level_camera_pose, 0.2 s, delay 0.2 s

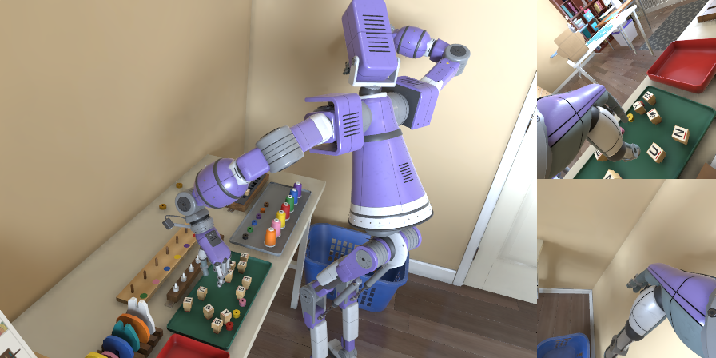R 421 451 1816, 0 100 0, -59 0 80, 96, tips 15 -12 123, 21 106 124, 4 106 125, -13 107 122. L -93 797 855, 0 100 1, -74 0 67, 26, tips 15 -18 125, 16 -76 126, 7 -44 74, -10 -40 66. Base. Camera 893, 4 48 87, 100 -8 0
R605613704500600500441500580096t500500500i500500500m500500500r500500500 L477699464500600501426500567026t500500500i500500500m500500500r500500500 B500500500

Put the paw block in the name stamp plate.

L476707450500600500429500570026
